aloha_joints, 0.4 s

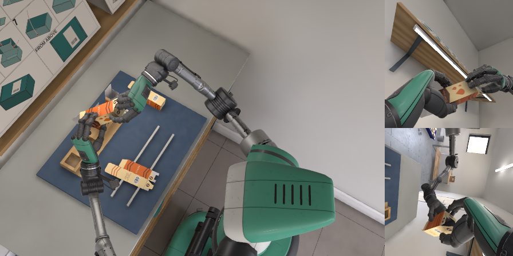R joints 86 34 -31 84 105 -78 -91, 586 -96 1244, 71 47 -52, -49 86 10, 51, tips 14 14 124, 24 79 125, 6 79 125, -10 42 59, -22 40 53. L joints 110 26 -116 79 -83 -59 -126, 622 -55 1208, 13 -97 19, -52 -23 -82, 37, tips 14 -20 124, 24 -72 125, 7 -73 125, -10 -43 56, -22 -42 51. Torso joints 221. Base. Camera 274 420 2336, 6 -47 -88, -90 -41 16
[1.912, 0.455, -2.026, 1.381, -1.449, -1.033, -2.205, 0.39, 0.014, -0.020, 0.124, 0.024, -0.072, 0.125, 0.007, -0.073, 0.125, -0.010, -0.043, 0.056, -0.022, -0.042, 0.051, 1.506, 0.601, -0.534, 1.461, 1.826, -1.370, -1.582, 0.53, 0.014, 0.014, 0.124, 0.024, 0.079, 0.125, 0.006, 0.079, 0.125, -0.010, 0.042, 0.059, -0.022, 0.040, 0.053, 0.221, 0.000, 0.000, 0.000]

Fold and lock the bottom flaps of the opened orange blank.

[1.913, 0.456, -2.026, 1.382, -1.449, -1.033, -2.206, 0.23, 0.016, -0.037, 0.121, 0.023, -0.064, 0.124, 0.006, -0.064, 0.123, -0.010, -0.044, 0.055, -0.022, -0.042, 0.051, 1.505, 0.618, -0.521, 1.482, 1.837, -1.380, -1.568, 0.54, 0.014, 0.013, 0.124, 0.024, 0.080, 0.125, 0.006, 0.079, 0.125, -0.010, 0.041, 0.065, -0.021, 0.039, 0.058, 0.221, 0.000, 0.000, 0.000]
